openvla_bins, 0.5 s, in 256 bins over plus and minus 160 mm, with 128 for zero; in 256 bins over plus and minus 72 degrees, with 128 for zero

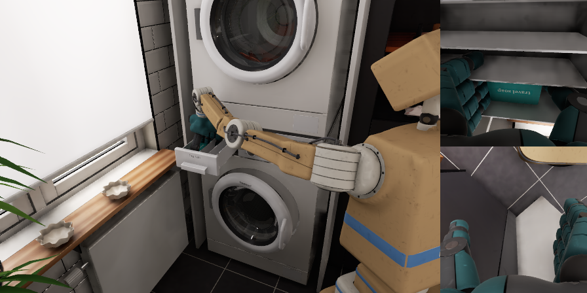R 676 328 1332, 5 89 45, -95 18 -25, 156, tips 0 -96 181, 43 93 184, 14 93 184, -14 93 184, -43 93 184. L -76 5 1394, -2 80 60, -45 53 -72, 96, tips 0 63 180, 43 -59 183, 14 -59 183, -14 -59 183, -43 -59 183. Camera 1424, -5 -89 -46

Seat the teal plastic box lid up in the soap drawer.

128 128 128 128 128 128 255 128 128 128 128 128 128 128 128 128 128 128 128 128 128 128 127 110 116 128 128 128 170 128 131 128 128 123 128 128 123 128 128 124 128 128 125 128
